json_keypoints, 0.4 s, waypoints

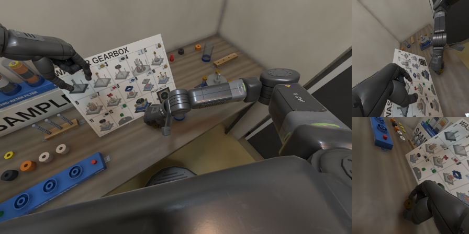R 351 21 17, 0 0 -100, 43 90 0, 21, tips 15 22 124, 15 72 126, 6 44 74, -10 40 66, -22 39 60. L 379 189 302, 0 0 -100, -59 81 0, 21, tips 15 -21 125, 15 -72 126, 6 -43 74, -10 -40 66, -21 -39 60. Base. Head -12 59. Camera 71 -13 567, 48 -11 -87, -21 -98 1
{"right": {"points": [351.7, 20.8, 136.6, 342.6, 2.5, 16.6, 360.3, 39.2, 16.6], "thumb": [14.5, 22.1, 124.2], "index": [15.3, 72.1, 125.8], "middle": [5.9, 43.5, 73.8], "ring": [-9.6, 40.2, 65.9], "little": [-21.5, 39.3, 59.6]}, "left": {"points": [378.2, 189.5, 422.5, 366.4, 205.8, 302.4, 390.9, 172.4, 302.6], "thumb": [14.6, -21.3, 124.7], "index": [15.3, -72.1, 125.6], "middle": [5.8, -43.2, 74.2], "ring": [-9.6, -39.8, 65.8], "little": [-21.3, -39.2, 59.5]}, "base": [0.0, 0.0, 0.000], "head": [-0.208, 1.027]}

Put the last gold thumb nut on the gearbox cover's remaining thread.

{"right": {"points": [351.6, 20.8, 136.7, 345.0, 7.7, 16.7, 357.6, 34.0, 16.7], "thumb": [15.1, 29.5, 124.2], "index": [15.4, 62.9, 125.2], "middle": [5.8, 43.7, 74.1], "ring": [-9.7, 40.4, 65.4], "little": [-21.6, 39.4, 58.8]}, "left": {"points": [378.5, 189.1, 422.5, 366.7, 205.4, 302.4, 391.2, 172.0, 302.6], "thumb": [14.7, -21.1, 124.7], "index": [15.2, -71.9, 125.5], "middle": [5.7, -43.3, 74.4], "little": [-21.1, -39.2, 60.1]}, "base": [0.0, 0.0, 0.001], "head": [-0.207, 1.023]}
